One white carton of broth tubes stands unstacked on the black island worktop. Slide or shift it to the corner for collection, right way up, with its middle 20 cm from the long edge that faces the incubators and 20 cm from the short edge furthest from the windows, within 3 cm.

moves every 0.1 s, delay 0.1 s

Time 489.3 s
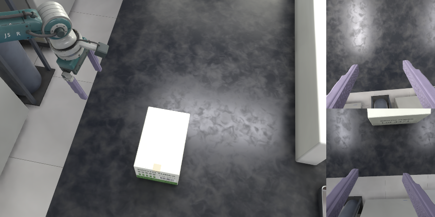C563 R451675361511599501468504405080e398594339 L527646499510599487489488401080e471589531

hold
R507499499500499499500
R517499498499496498500
R530498496498493496500
R542496494497491494500
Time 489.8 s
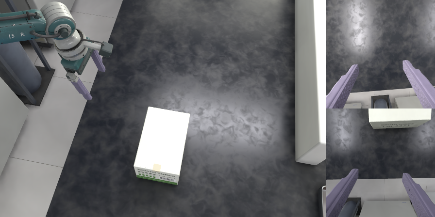C563 R455675361512599501471504404080e399595340 L527646499510599487489488401080e471589531

R551495492496490492500
R555494492496488492500
R557494492496488492500e530521510
R557493492495488492500
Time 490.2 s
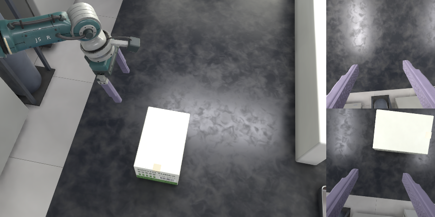C563 R475673358522598499486502401080e408602342 L527646499510599487489488401080e471589531

R557494492494488491500
R557494492494488492500
R557495492494489492500e537500507
R557495492494489492500e539493504
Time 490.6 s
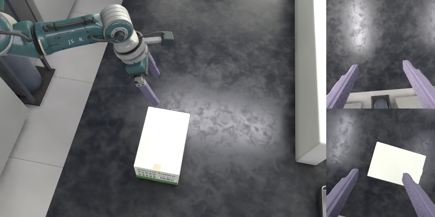C563 R497671355532595496502495400080e422608347 L527646499510599487489488401080e471589531

R554497492494489492500e538489504
R550499494494490492500e538482502
R542502494495492493500e535477501
R531504493496494495500e529478501
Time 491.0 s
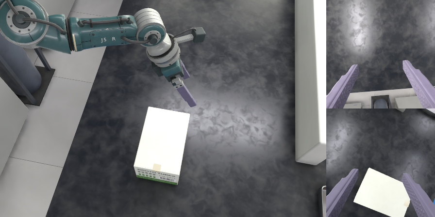C563 R518670353542591494516487402080e438604349 L527646499510599487489488401080e471589531

R519504495497496497500e519485502
R508503497e509492501
hold
hold
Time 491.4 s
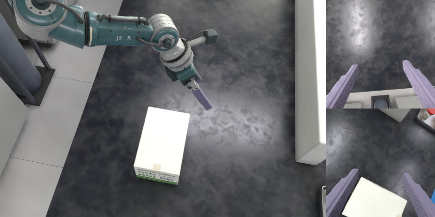C563 R525671352545589493520482404080e447598350 L527646499510599487489488401080e471589531

hold
R500501500 L500502500
R500506500e499507500 L500506500e500506500
R500513501e499514499 L500513500e500514500
R499521501e499521499 L500520500e500521500
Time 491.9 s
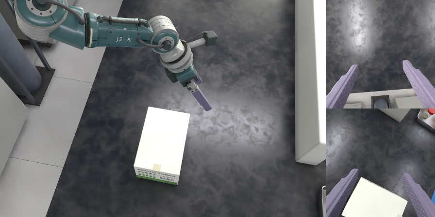C563 R525673352545589493520483404080e447598350 L527648499510599487489488401080e471590531

R500525500e500524500 L500525500e500524500
R500530499e501527503 L500530500e499526499
R500528500e501526502 L500528500e499525500
R500525500e500524500 L500525500e500524500
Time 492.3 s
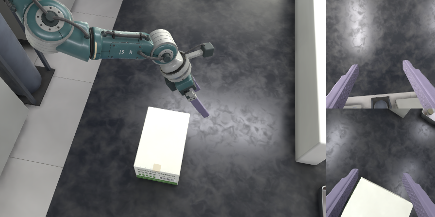C563 R525683352545589493520483404080e447608350 L527658499510599487489488401080e471599531

R500524500e500524500 L500523500e500524500
R500524500e500524500 L500524500e500524500
R500524500e500524500 L500524500e500524500
R500524500e500524500 L500524500e500524500
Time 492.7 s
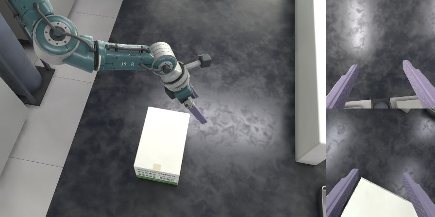C563 R525693352545589493520483404080e447617350 L527668499510599487489488401080e471609531

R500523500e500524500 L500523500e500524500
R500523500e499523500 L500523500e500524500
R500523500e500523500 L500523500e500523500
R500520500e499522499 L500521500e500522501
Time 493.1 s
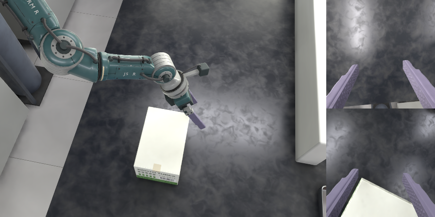C563 R525702352545589493520483404080e447627350 L527677499510599487489488401080e471618531

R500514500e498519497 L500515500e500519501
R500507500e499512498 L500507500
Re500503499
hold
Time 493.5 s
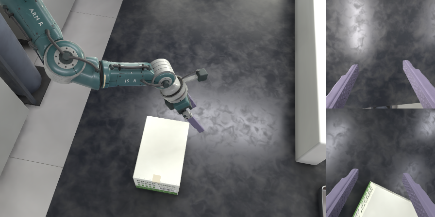C563 R525707352545589493520483404080e446634349 L527682499510599487489488401080e471625531

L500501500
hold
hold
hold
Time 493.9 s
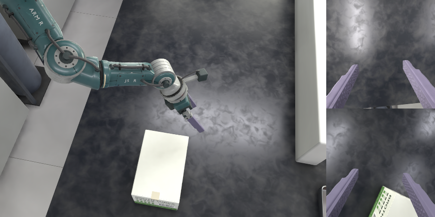C563 R525707352545589493520483404080e446634349 L527682499510599487489488401080e471625531

R496501494501504500460
R491501487502508500460
R485500479503512499460
R481500474503514499460
R478500470504516499462
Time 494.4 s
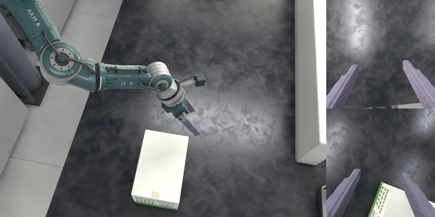C563 R522707347545589491511485402068e444634347 L527682499510599487489488401080e471625531

R478500469504518499500
R477500468505519499500
R477500468504518499500
R477500468504518498500
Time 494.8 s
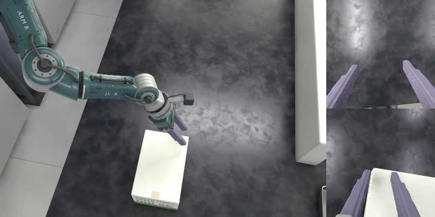C563 R514707335544589486487491401032e436632342 L527682499510599487489488401080e471625531

R477501469504518498500
R478503470504517498500
R481504473503515498500
R485505479502512498500
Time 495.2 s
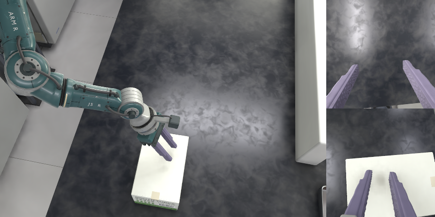C563 R505708323542589480463497407030e430630339 L527682499510599487489488401080e471625531

R490506486502509499500
R494504492
R498502497500502500500
hold
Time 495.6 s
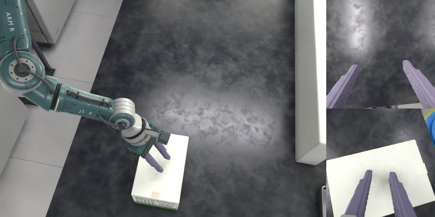C563 R500710316541589478451500413030e428630338 L527682499510599487489488401080e471625531

hold
hold
R500505501
R500510501
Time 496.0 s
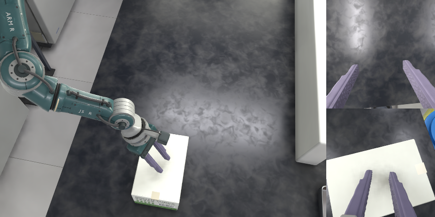C563 R500710316541588477451500413030e428630338 L527682499510599487489488401080e471625531

R500512500
R500510500
R495506501
R501501499
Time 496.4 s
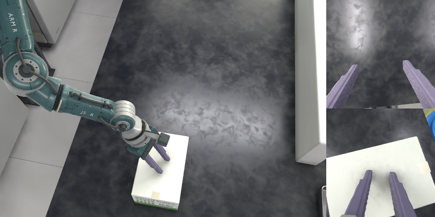C563 R500713316541588477451500413030e429632339 L527682499510599487489488401080e471625531

R501500500
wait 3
R500501500
R500502500
R500503500
hold
hold
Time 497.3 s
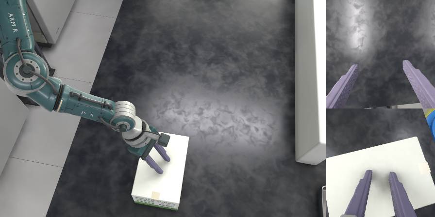C563 R500713316541588477451500413030e429632340 L527682499510599487489488401080e471625531

R500503500
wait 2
R496503501
R492504502
R483505503501500501500
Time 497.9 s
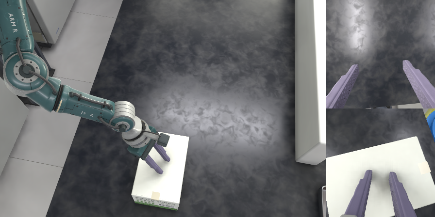C563 R500713316541588477451500413030e429632339 L527682499510599487489488401080e471625531

R475506504
R468506506501500503500
R464506507
R460506508502501504500
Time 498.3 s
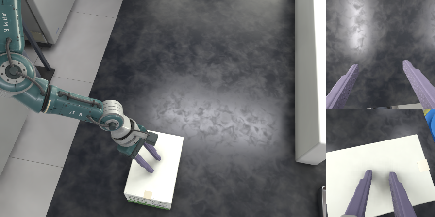C563 R492713317541588477452500413030e423629337 L528682499510599487489488401080e471625531

R459506508
R459506508502500503500
R460506508502500503500
R463506507
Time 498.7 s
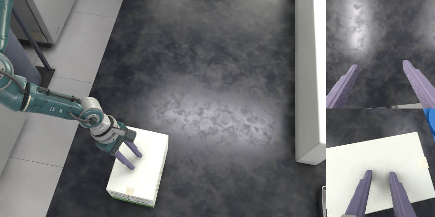C563 R478713319540589478451500413030e414623334 L527682499510599487489488401080e471625531

R467506507
R473506506502501504500
R481506505
R488506504
